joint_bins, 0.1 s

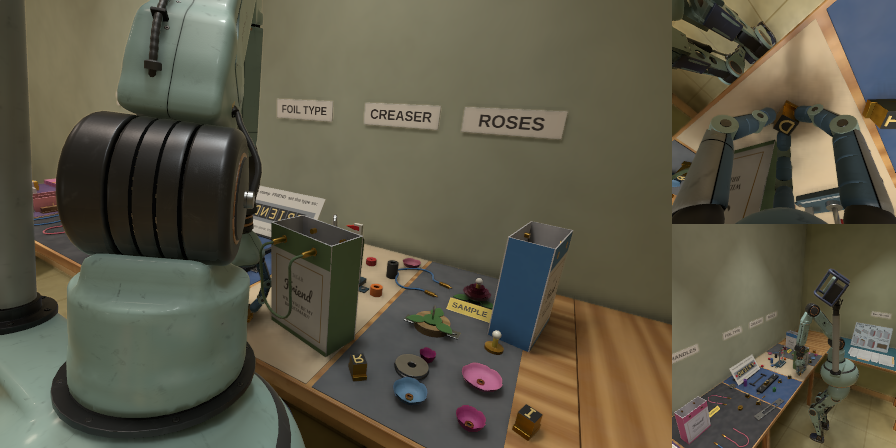R joints -38 27 138 -29 16 43, 221 180 29, -4 -9 -99, 91 40 -7, 26, tips 0 -19 147, 20 11 147, -19 11 147. Torso joints 279. Base. Camera -203 -272 396, 82 49 -31, 53 -85 5

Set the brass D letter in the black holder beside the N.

128 128 128 128 128 128 14 128 131 126 124 126 126 132 126 126 128 128 128 128
